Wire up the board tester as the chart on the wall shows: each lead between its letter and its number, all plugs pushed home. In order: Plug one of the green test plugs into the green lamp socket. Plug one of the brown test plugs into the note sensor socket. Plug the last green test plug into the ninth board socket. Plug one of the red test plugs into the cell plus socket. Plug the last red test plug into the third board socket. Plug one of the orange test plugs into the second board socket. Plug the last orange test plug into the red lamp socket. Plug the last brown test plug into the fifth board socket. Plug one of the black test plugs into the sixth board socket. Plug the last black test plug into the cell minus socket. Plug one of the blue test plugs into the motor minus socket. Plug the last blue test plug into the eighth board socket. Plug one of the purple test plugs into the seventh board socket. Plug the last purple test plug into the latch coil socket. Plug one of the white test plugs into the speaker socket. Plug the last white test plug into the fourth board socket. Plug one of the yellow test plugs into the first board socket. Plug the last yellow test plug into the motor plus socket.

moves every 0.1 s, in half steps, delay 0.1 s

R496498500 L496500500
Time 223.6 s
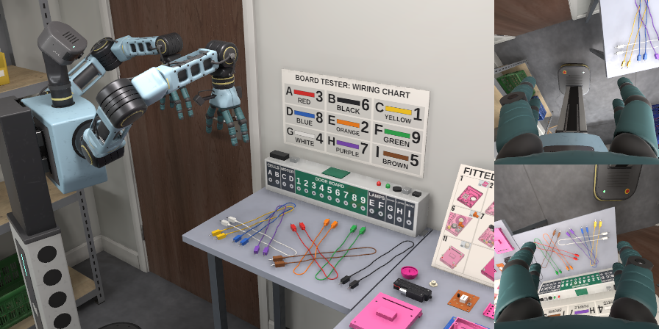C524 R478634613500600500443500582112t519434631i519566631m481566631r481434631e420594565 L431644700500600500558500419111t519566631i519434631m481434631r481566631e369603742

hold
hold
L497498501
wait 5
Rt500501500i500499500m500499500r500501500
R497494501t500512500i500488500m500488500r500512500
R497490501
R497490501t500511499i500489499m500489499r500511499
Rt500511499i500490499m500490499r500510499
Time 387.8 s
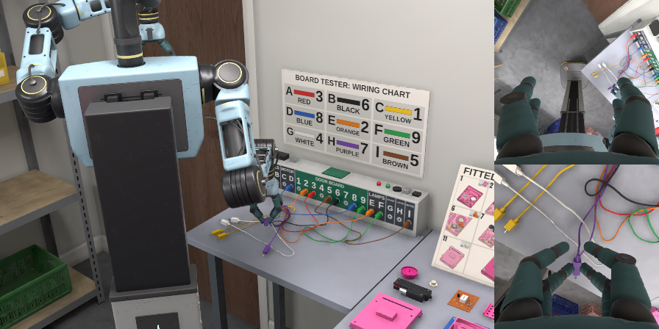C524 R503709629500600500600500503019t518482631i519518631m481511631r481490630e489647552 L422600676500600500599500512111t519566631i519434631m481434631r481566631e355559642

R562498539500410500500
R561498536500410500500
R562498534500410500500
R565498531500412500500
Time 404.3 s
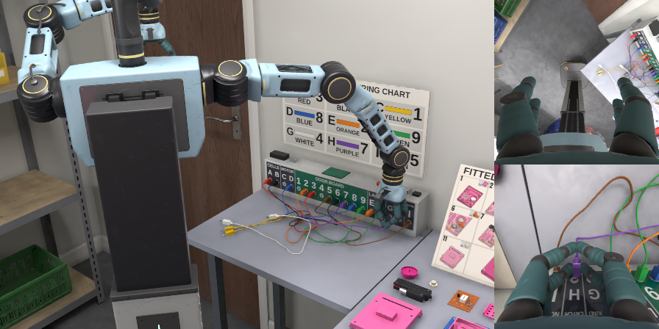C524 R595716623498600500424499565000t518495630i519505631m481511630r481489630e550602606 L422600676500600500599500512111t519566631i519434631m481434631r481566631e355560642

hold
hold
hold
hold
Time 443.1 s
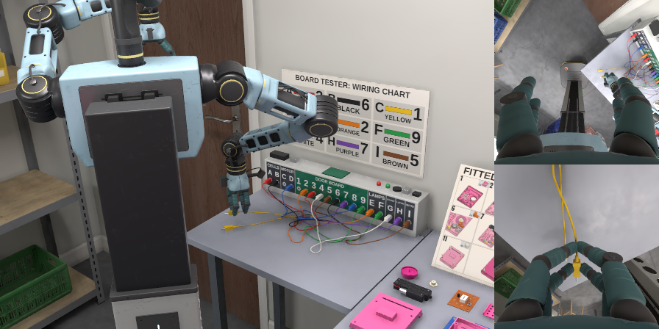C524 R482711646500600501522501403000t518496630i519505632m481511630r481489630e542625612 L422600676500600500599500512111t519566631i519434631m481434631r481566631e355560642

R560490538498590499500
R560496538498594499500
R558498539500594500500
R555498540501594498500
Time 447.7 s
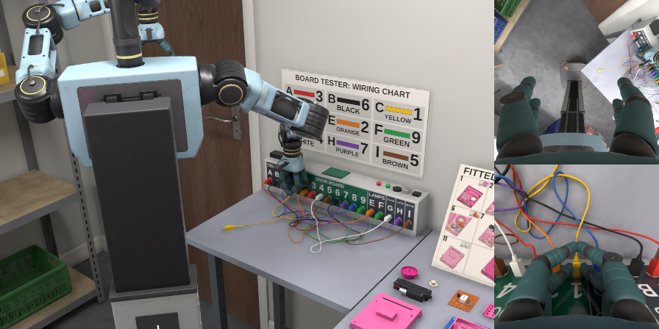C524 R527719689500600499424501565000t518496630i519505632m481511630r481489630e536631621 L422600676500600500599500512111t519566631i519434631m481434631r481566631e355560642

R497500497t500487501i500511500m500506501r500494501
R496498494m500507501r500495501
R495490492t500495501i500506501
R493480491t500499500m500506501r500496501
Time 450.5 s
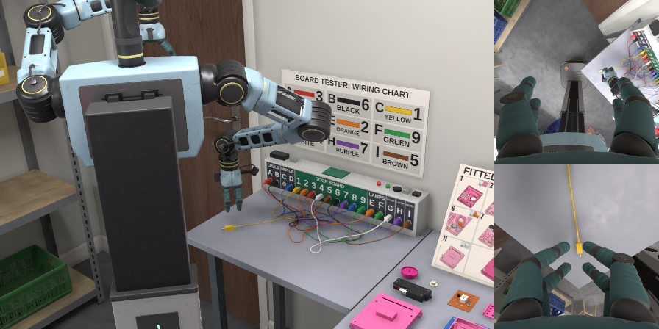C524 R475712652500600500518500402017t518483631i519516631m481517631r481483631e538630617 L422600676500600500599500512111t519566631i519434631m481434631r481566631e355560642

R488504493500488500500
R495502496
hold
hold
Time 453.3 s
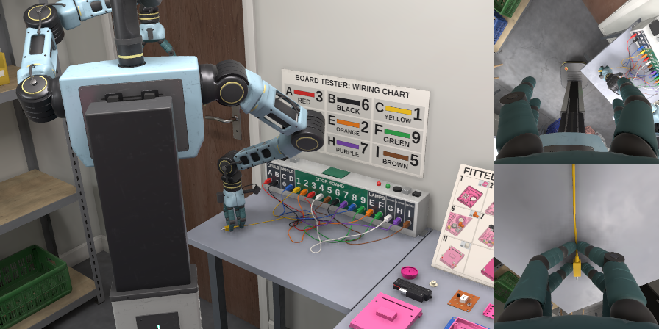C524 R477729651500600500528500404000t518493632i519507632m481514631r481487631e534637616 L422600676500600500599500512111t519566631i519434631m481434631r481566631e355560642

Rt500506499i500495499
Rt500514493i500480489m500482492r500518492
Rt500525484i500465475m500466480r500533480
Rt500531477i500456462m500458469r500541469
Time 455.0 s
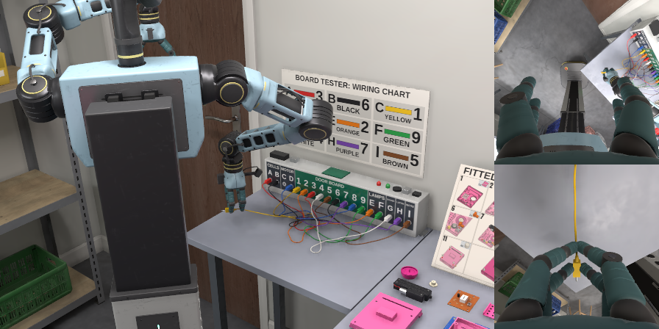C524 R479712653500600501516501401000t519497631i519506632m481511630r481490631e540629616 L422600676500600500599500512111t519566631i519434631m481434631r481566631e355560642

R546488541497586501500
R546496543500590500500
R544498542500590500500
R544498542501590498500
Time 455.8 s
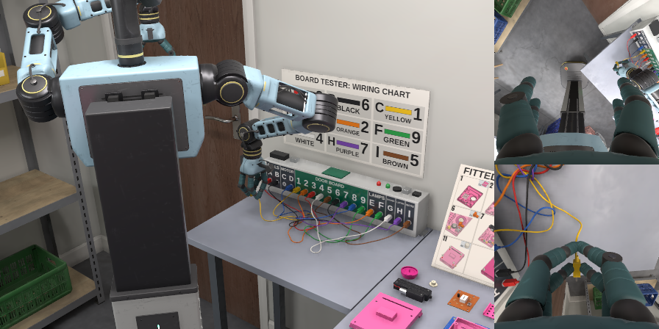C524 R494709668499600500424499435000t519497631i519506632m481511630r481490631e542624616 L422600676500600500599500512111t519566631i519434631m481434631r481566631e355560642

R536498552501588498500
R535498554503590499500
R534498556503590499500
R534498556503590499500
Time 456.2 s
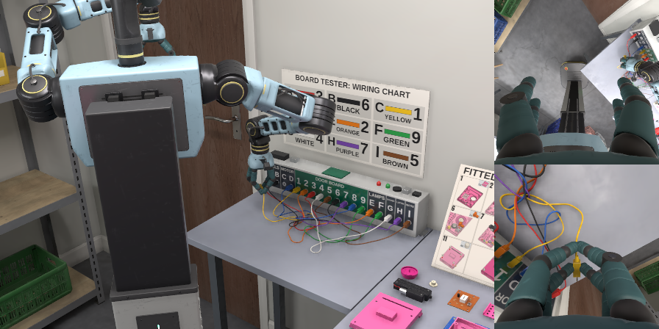C524 R501709677500600500401500483000t519497631i519506632m481511630r481490631e540627617 L422600676500600500599500512111t519566631i519434631m481434631r481566631e355560642

R534500556500588500500
R532498557500586500500
R529502554501580498500
R522512543501564498500
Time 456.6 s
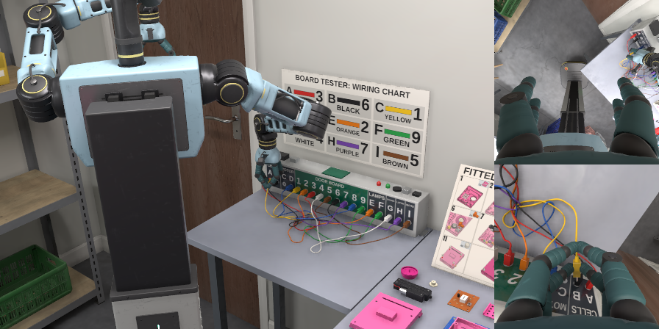C524 R507709688499600499407500536000t519497631i519506632m481511630r481490631e536631620 L422600676500600500599500512111t519566631i519434631m481434631r481566631e355560642

R517524530503546499500
R511538517503526499500
R505546508
R501540503
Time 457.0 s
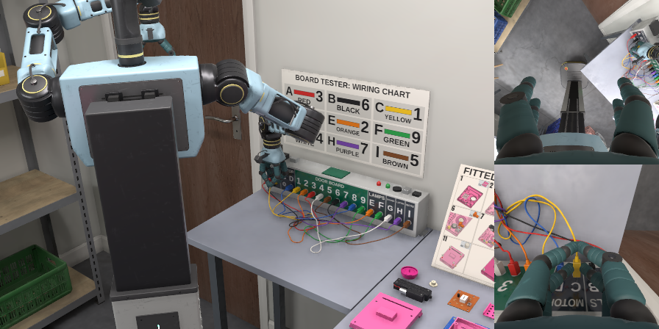C524 R511713694500600500423500563000t519497631i519506632m481511630r481490631e531635624 L422600676500600500599500512111t519566631i519434631m481434631r481566631e355560642

R502526501
hold
hold
hold
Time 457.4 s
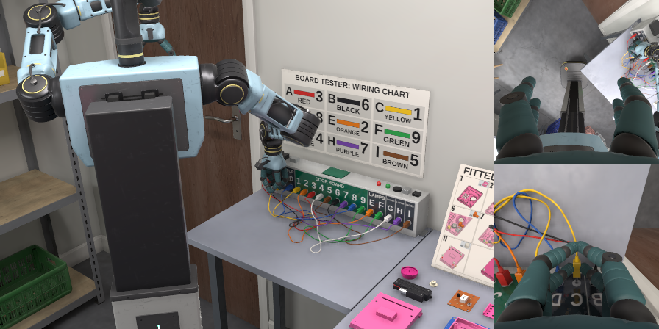C524 R511719695500600500424500564000t519497631i519506632m481511630r481490631e529637625 L422600676500600500599500512111t519566631i519434631m481434631r481566631e355560642

hold
R499498497500502500500
hold
hold
hold
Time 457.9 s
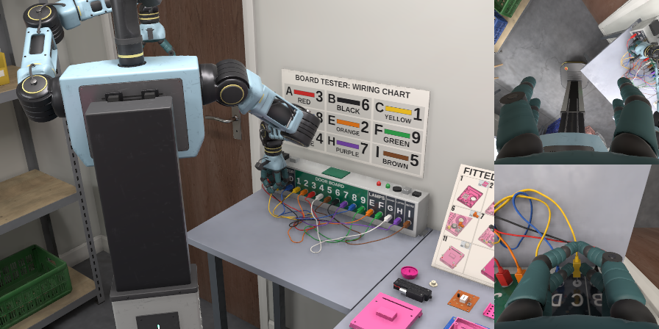C524 R511719695500600500424500565000t519497631i519506632m481511630r481490631e529637625 L422600676500600500599500512111t519566631i519434631m481434631r481566631e355560642

R500500500500498500500
R503502503
R504502506
R505500508500498500500
R505498508
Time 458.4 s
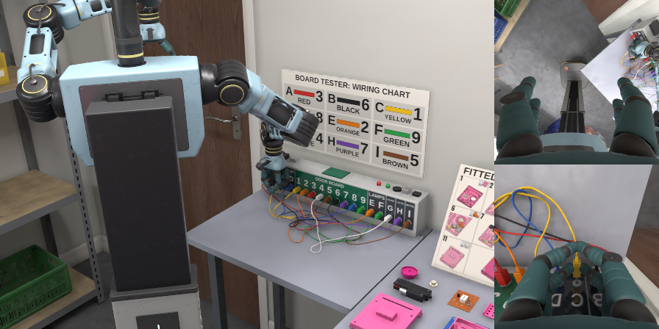C524 R512719696500600500423500564000t519497631i519506632m481511630r481490631e528638625 L422600676500600500599500512111t519566631i519434631m481434631r481566631e355560642

R508496507
R507494509
R511494511
R511496515
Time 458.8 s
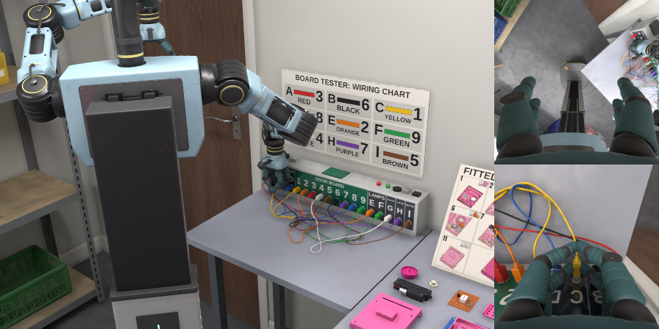C524 R513719697500600499423500564000t519497631i519506632m481511630r481490631e528637627 L422600676500600500599500512111t519566631i519434631m481434631r481566631e355560642

R515498516
R515498516
R516496519
R513498516
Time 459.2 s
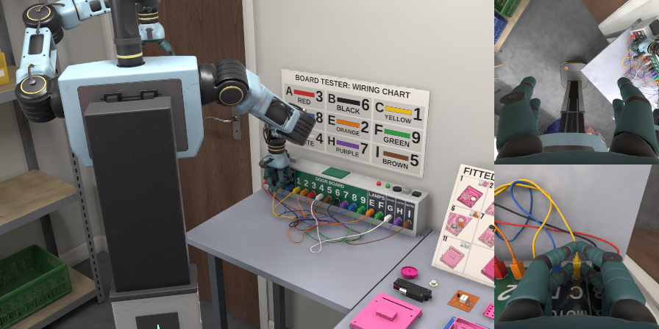C524 R514719699500600499423500564000t519497631i519506632m481511630r481490631e526637628 L422600675500600500599500512111t519566631i519434631m481434631r481566631e355560642

hold
hold
hold
hold
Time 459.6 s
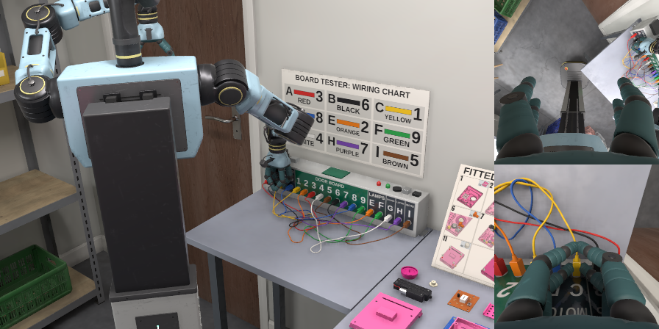C524 R515719699500600499423500564000t519497631i519506632m481510630r481489631e526638629 L422600675500600500599500512111t519566631i519434631m481434631r481566631e355560642

R508498507t500525483i500461468m500463474r500537473
R505498504t500511492i500478484m500478487r500523487
R502498501t500493499i500501496m500498498r500502498
R500498500t500487500i500511499m500506500r500494500
R497498497t500487501m500506501r500494500
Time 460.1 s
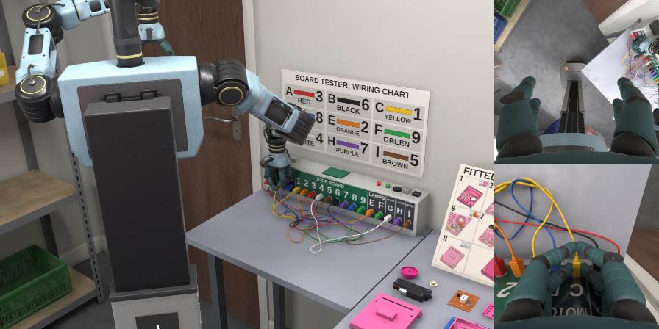C524 R515719699500600499423500564000t519494630i519506631m481511630r481488631e526637629 L422600676500600500599500512111t519566631i519434631m481434631r481566631e355560642

R495498492t500492501m500506501
R493492489t500498501
R493482489
R493458491t500501500m500504501r500497501
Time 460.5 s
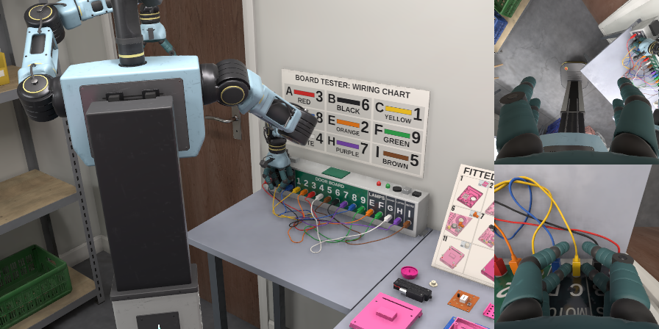C524 R515719699500600500423500564017t519482631i519516631m481515630r481484630e527637628 L423600676500600500599500512111t519566631i519434631m481434631r481566631e355560642

R492432488m500501501r500499501
R488408476m500499500r500501501
R480394458r500501500
R466400425
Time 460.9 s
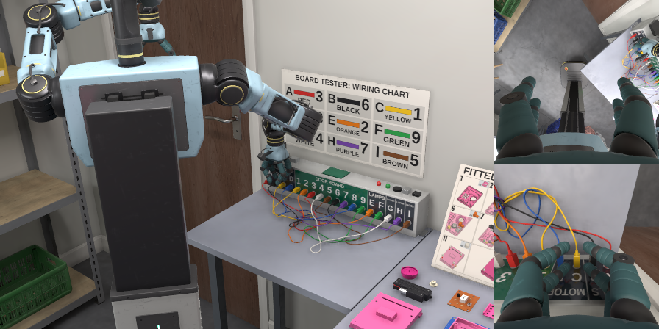C524 R513709697500600500423500564017t519483631i519516631m481518632r481482631e532634625 L422600676500600500599500512111t519566631i519434631m481434631r481566631e355560642

R452418394
R447448381
R446474383
R446490390e523480451
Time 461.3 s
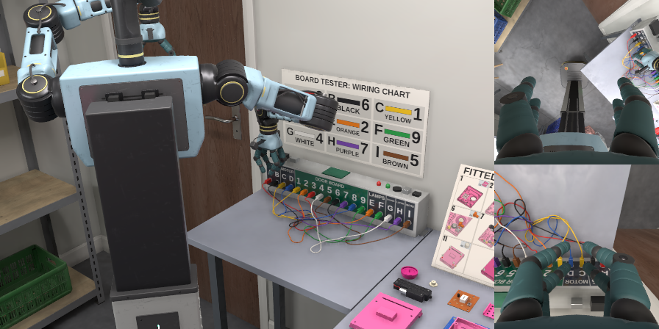C524 R507695683501600501423500564017t519484631i519516631m481517631r481483631e542623616 L422600676500600500599500512111t519566631i519434631m481434631r481566631e355560642

R446498390e501534425
R446500388e480574400
R451500387e464586386
R455498389498504499500e459574388
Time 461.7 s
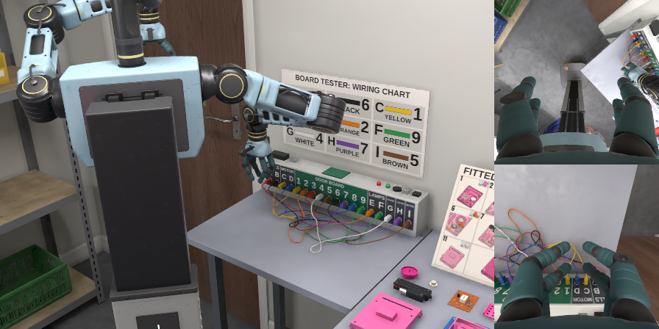C524 R497693664500600500422500563017t519483631i519516631m481517631r481483631e544624605 L422600676500600499599500512111t519566631i519434631m481434631r481566631e355560642

R461498406e462552409
R474498434e472532438
R484500464
hold
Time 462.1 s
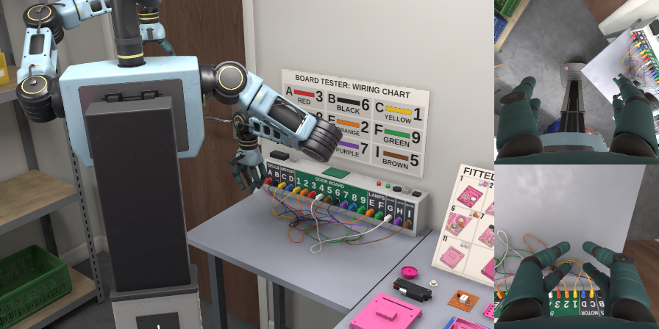C524 R491693648500600500423500564017t519483631i519516631m481517631r481483631e538634588 L422600676500600500599500512111t519566631i519434631m481434631r481566631e355560642

hold
hold
hold
hold
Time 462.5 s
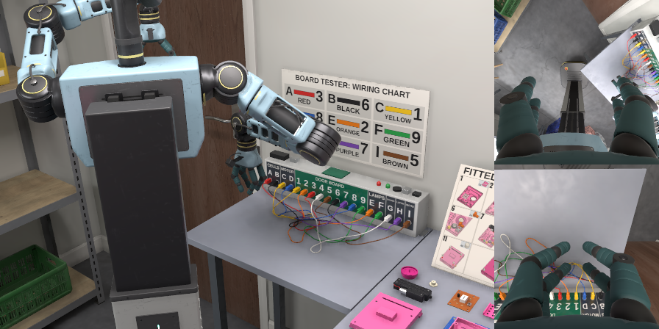C524 R490693646500600500424500564017t519483631i519516631m481517631r481483631e538635587 L422600676500600500599500512111t519566631i519434631m481434631r481566631e355560642

hold
hold
hold
hold
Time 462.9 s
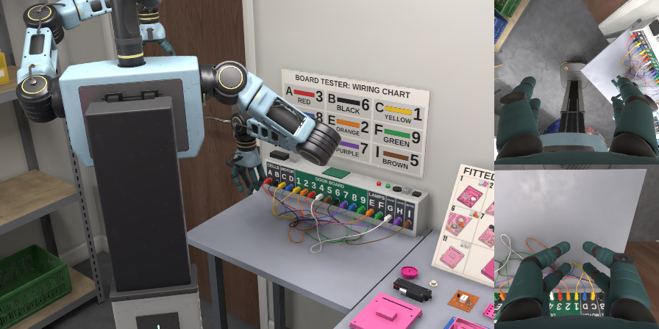C524 R490693646500600500424500564017t519483631i519516631m481517631r481483631e537635587 L422600676500600500599500512111t519566631i519434631m481434631r481566631e355560642

hold
hold
hold
hold
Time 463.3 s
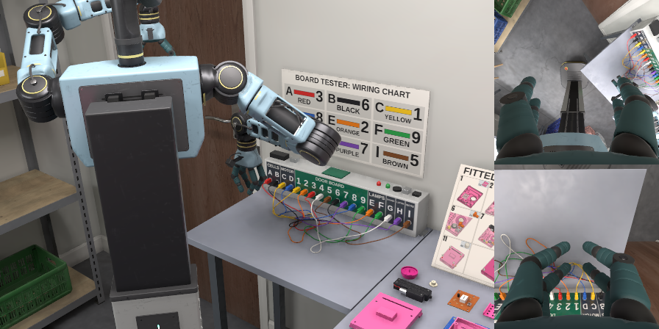C524 R490693646500600500424500564017t519483631i519516631m481517631r481483631e537635587 L422600676500600500599500512111t519566631i519434631m481434631r481566631e355560642

hold
hold
hold
hold
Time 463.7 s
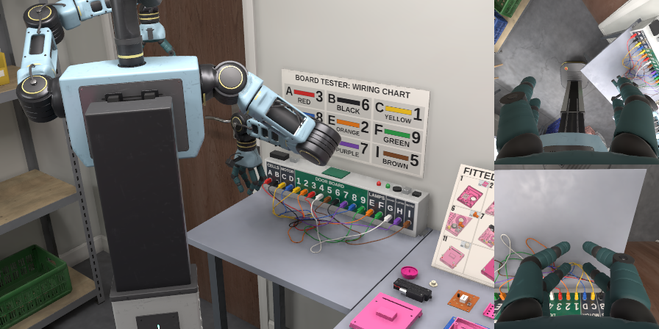C524 R490693646500600500424500564017t519483631i519516631m481517631r481483631e537635587 L422600676500600500599500512111t519566631i519434631m481434631r481566631e355560642

done
